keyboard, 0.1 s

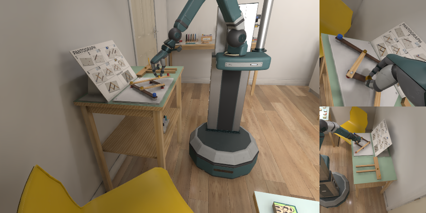R -26 294 987, 0 100 1, -96 0 -28, 4, tips 16 33 124, 16 60 125, 7 44 63. Base. Camera 1174, -3 46 89, 100 7 0

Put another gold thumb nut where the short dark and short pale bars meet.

> d4 f5 s11 q1 x4
